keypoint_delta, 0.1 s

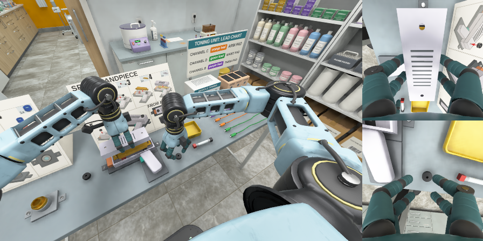R -21 464 285, 0 100 0, 78 0 62, 33, tips 18 -25 131, 19 25 131, -19 23 131, -19 -23 131. L -215 420 301, 0 100 0, -49 0 87, 52, tips 19 33 131, 19 -35 131, -19 -35 131, -19 33 131. Base. Camera 534, 0 72 70, 100 0 0

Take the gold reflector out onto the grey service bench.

R447482506495501526507501475t500500500i500500500m500501500r500499500 L446483466508500485493500511t500487498i500520496m500521496r500480496 B500500500
